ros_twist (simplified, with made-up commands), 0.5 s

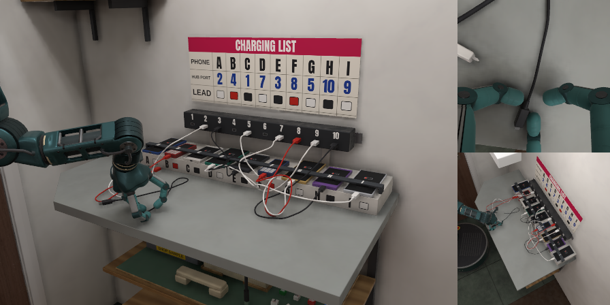R 441 -77 3, 35 -2 -94, 40 -90 17, 28, tips 0 -23 136, 19 11 136, -19 11 136. Base. Camera 146 -1018 491, 46 82 -33, 87 -50 -3

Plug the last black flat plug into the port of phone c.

twist: {linear: {x: 0.000, y: 0.000, z: 0.008}, angular: {x: 0.00, y: 0.00, z: 0.00}}
gripper: {position: 0.029}
thumb: {thumb_x: 0.000, thumb_y: 0.003, thumb_z: 0.001}
index: {index_x: 0.000, index_y: 0.000, index_z: 0.000}
middle: {middle_x: 0.001, middle_y: 0.001, middle_z: 0.003}
cmd_vel: {linear: {x: 0.000, y: 0.000}, angular: {z: 0.000}}
